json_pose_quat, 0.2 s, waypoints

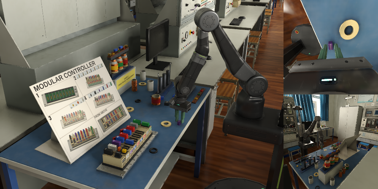R 409 136 28, 0 0 -100, 99 -17 0, 24. Base. Camera -96 1613 886, 41 -81 -41, -89 -45 -1
{"arm": {"position": [0.409, 0.136, 0.028], "rotation": [0.001, -0.764, -0.646, -0.002], "gripper": 0.024}, "base": [0.000, 0.000, 0.000]}

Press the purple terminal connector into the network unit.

{"arm": {"position": [0.409, 0.136, 0.021], "rotation": [0.001, -0.764, -0.646, -0.003], "gripper": 0.000}}
